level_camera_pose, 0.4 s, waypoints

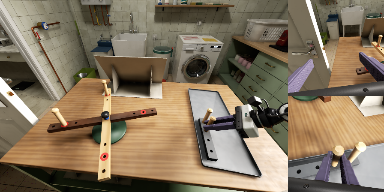R 295 439 326, -60 71 36, 52 0 86, 22. L -492 171 159, -11 42 90, 99 0 13, 128. Base. Camera 502, 0 63 78, 100 0 0
R574610331440571536552500586022 L377543290489542590599500513128 B500500500

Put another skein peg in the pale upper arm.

R574607331440571536552500586000 L377543290489542590599500512128
